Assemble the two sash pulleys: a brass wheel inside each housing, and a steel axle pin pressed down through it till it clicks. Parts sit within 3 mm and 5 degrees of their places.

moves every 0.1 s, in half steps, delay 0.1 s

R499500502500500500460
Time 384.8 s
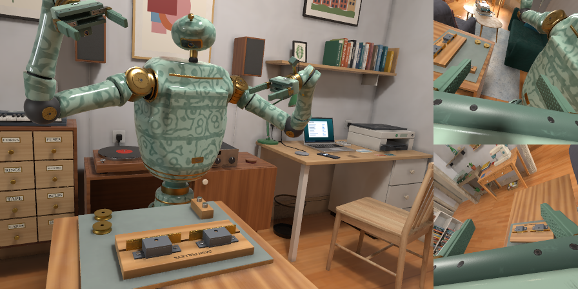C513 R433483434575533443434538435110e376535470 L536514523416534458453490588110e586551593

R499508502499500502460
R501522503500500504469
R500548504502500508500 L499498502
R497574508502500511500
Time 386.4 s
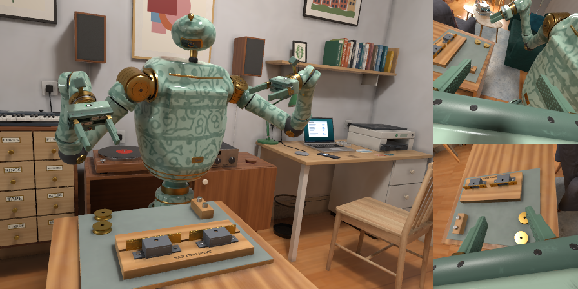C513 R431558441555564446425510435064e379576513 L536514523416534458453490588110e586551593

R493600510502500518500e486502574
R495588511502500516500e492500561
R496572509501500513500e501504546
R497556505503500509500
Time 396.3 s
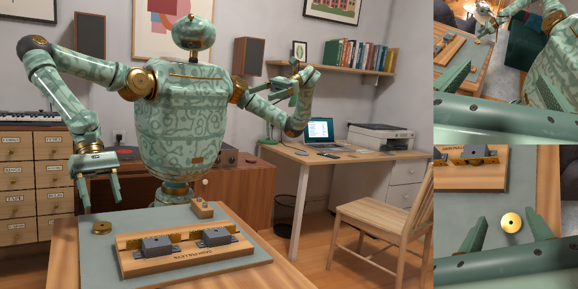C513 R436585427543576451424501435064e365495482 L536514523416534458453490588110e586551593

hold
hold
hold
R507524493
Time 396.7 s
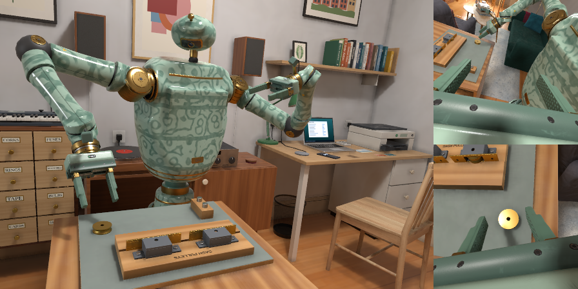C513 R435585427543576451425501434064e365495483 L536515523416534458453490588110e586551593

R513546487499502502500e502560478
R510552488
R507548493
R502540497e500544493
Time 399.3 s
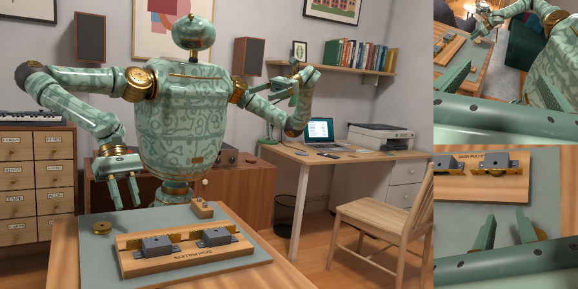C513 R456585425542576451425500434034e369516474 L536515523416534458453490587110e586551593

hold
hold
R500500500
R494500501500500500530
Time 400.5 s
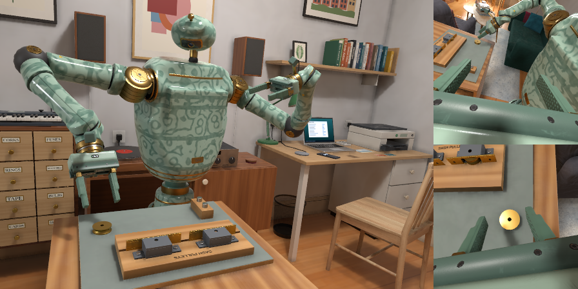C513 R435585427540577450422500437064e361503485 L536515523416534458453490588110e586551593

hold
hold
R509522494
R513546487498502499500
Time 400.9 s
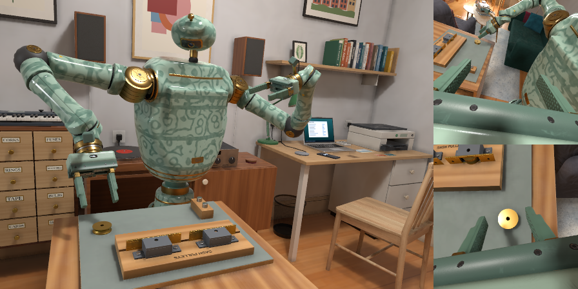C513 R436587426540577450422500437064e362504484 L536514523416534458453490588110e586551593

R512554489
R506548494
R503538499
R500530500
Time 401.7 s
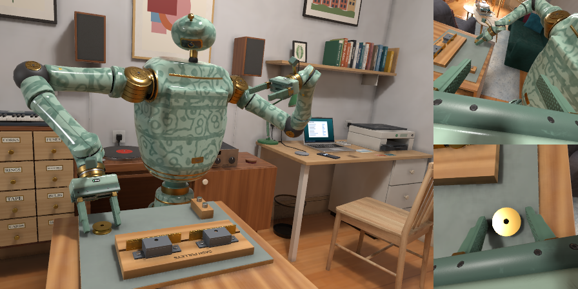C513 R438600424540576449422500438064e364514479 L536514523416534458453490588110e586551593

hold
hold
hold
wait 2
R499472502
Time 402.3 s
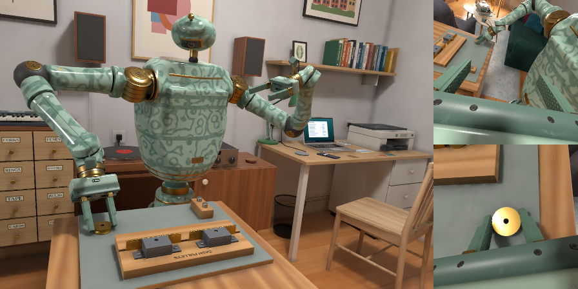C513 R438600424540576450422500438044e364514479 L536515523416534458453490588110e586551593

R503442502
R525428502
R548432503
R577458502500498500500
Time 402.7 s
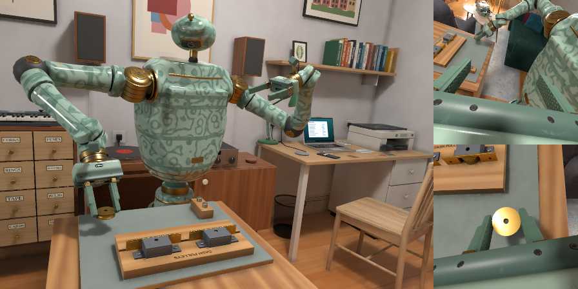C513 R443587425540576450421500438044e363510481 L536514523416534458453490588110e586551593

R597486501500496500500
R606500502
R606500502500498500500
R603498502
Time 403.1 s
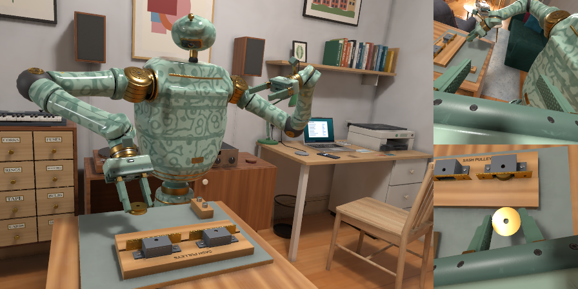C513 R465585425541577451423500436044e375522469 L536515523416534458453490587110e586551593

R603500502500498500500
R603500502500496500500
R600500503e590534460
R593498503498498499500
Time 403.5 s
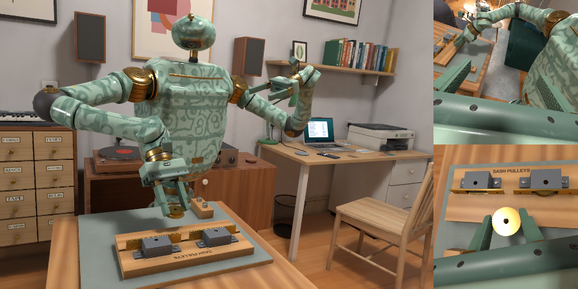C513 R488586425541577452424500435044e393532458 L536515523416534458453490587110e586551593

R580498502498498499500
R560500503
R541500503
R521498501
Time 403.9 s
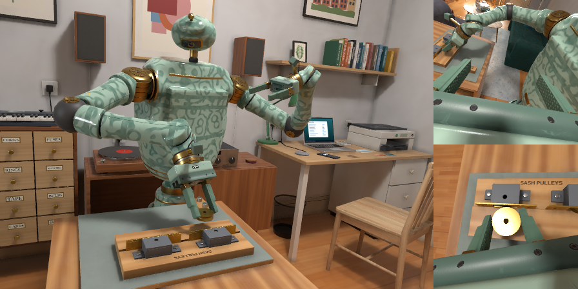C513 R502586425542577452425500434044e406536455 L536515523416534458453490588110e586551593

hold
R500498500
hold
R499500502
R497512501500498500500
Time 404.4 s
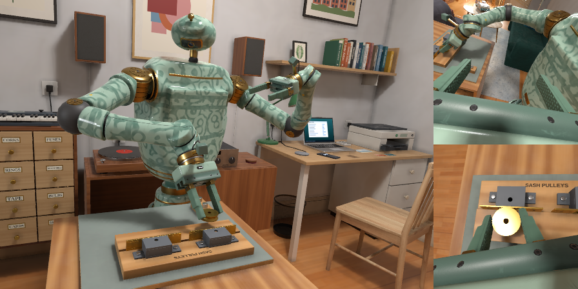C513 R503586425542577452425500434044e407536455 L536515523416534458453490588110e586551594

R498524499
R500528500
R500524500e502504501
R500518500e501496498
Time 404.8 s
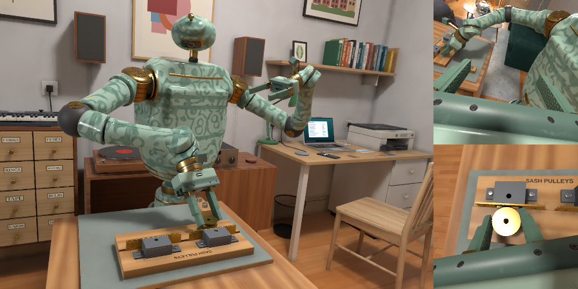C513 R503592425542577452425500433044e408538455 L536515523416534458453490588110e586551594

R499514502500500500516e502494497
R499508502e501496498
Re498498499
hold
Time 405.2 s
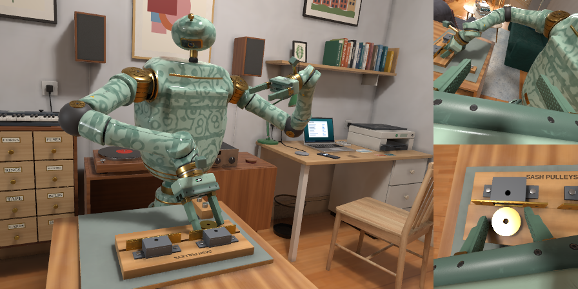C513 R503594425542577452425500433060e408537455 L536515523416534458453490588110e586551593

R499500502
R496498507503506502500
R492500516507512504500
R488500526512518508500
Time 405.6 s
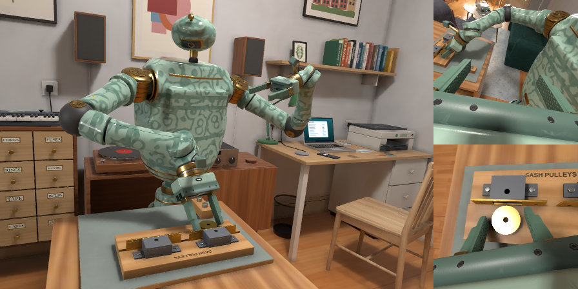C513 R502594426539579452422500437060e409537454 L536514523416534458453490588110e586551593

R485500531515522510500
R484500528515524510500
R487500525513522509500
R489500521512516508500
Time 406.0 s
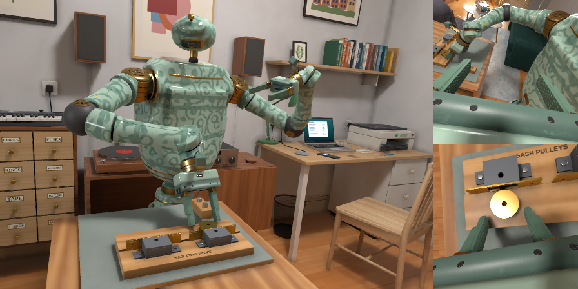C513 R499594432526586456413501451060e413536453 L536515523416534458453490588110e586551593

R492498516508512505500
R495498508
R498500503502502501500
hold
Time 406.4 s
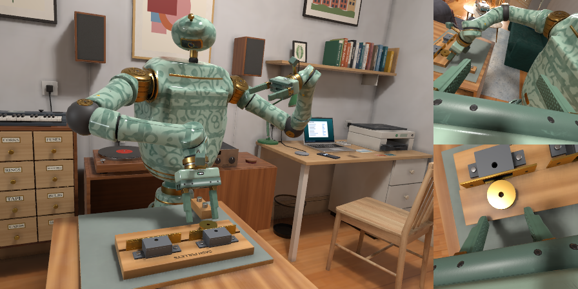C513 R498594434521588458410500456060e414536453 L536515523416534458453490588110e586551593

R500500500500500500460
R500498500500500500460
R499498502500500500473
hold
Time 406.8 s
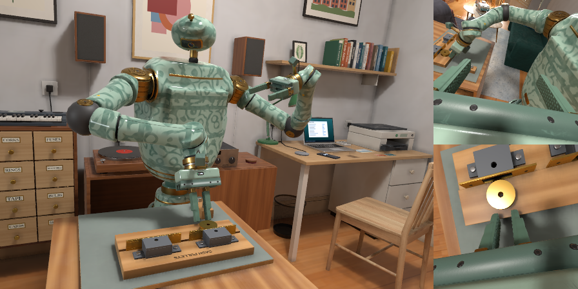C513 R498594434521588458410500456015e414536453 L536515523416534458453490588110e586551593

hold
hold
R506500487
R511500476
R513498473
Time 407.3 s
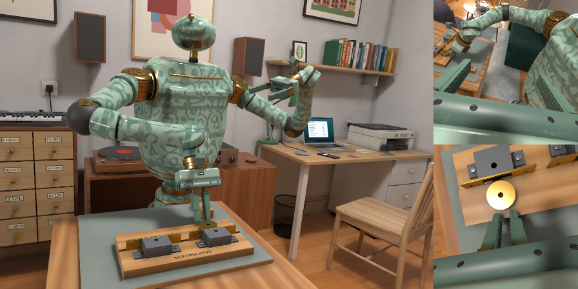C513 R499594433521588458410500456015e415536453 L536514523416534458453490588110e586551593

R514498471
R514498471
R515498474
R512498477
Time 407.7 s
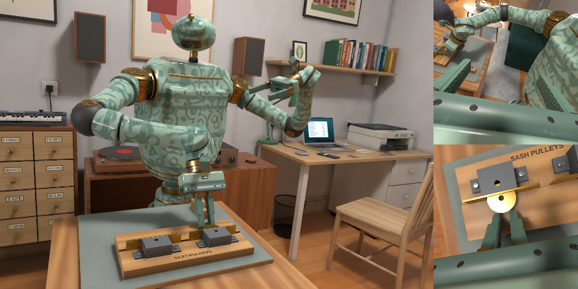C513 R502594426521588458410500456015e418536453 L536515523416534458453490588110e586551593

R507498481
R505498489
hold
hold
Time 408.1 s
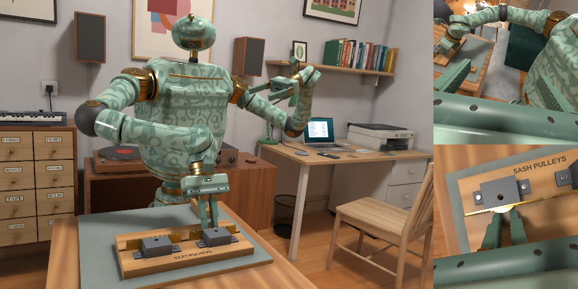C513 R503594423521588458410500456015e420536453 L536515523416534458453490588110e586551593

hold
R497472505
R494446513500498500519e490468493
R492446528497486498500e474468495
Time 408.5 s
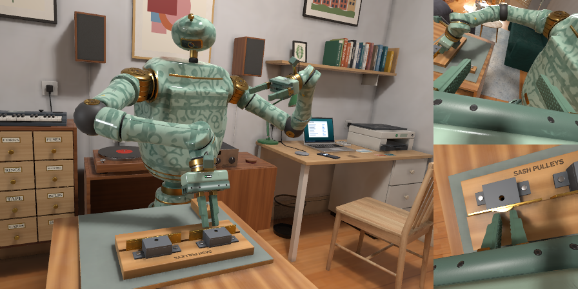C513 R503588424521588458411500455032e419533452 L536515523416534458453490588110e586551593

R491462540493476493500
R492480542492470490500
R493494541492468490500
R493500541492468490500
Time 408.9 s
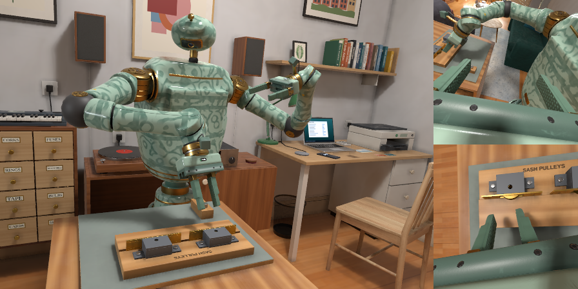C513 R501583433535584459422502438034e409531453 L536515523416534458453490588110e586551593

R493500543492466490500
R492500545492466490500
R493500543492468490500
R493500543492468490500
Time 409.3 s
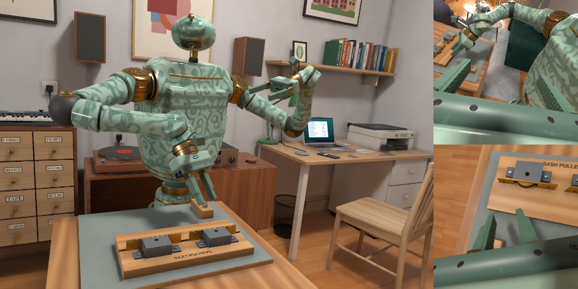C513 R500583442551578465440503420034e399532456 L536514523416534458453490588110e586551593

R492500545492468490500
R491500547492466490500
R492498545492468490500
R493500541494472491500
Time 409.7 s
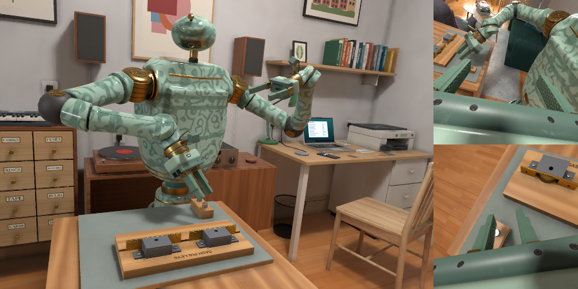C513 R498583452564572474461501408034e391531459 L536514523416534458453490588110e586551593

R493500533495474492500
R494500527496480495500
R497498519496486495500
R498500511
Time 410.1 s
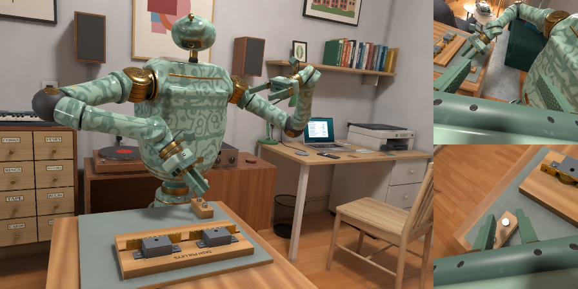C513 R497583458571568482476499403034e387530461 L536515523416534458453490588110e586551593

R498500503
hold
hold
R510514499500498500500
R517528499
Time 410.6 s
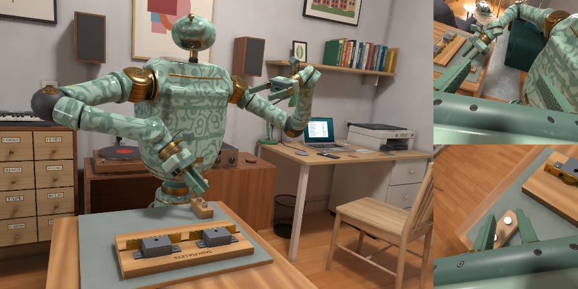C513 R497584458572568483477499403034e387531461 L536514523416534458453490588110e586551593

R514532500
R507528500
R503524499
R500522500
